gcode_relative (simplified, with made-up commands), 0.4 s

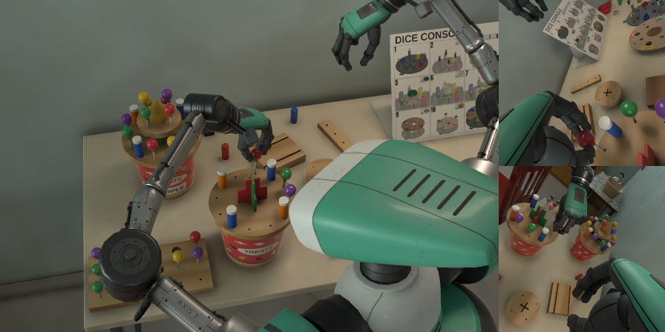R 479 -370 357, -1 0 -100, 49 87 -1, 22, tips 15 28 125, 24 65 126, 7 65 126, -10 40 66, -22 40 59. L 506 -99 235, -2 -5 -100, -7 100 -5, 17, tips 15 -31 124, 24 -64 125, 6 -64 125, -10 -43 56, -22 -41 51. Base. Camera -137 486 1126, 51 -45 -73, -66 -75 0

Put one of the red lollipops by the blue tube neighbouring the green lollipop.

T2 G91 G1 X1.4 Y-0.9 Z-7.4 A-1.3 B0.4 C0.0 S2.8
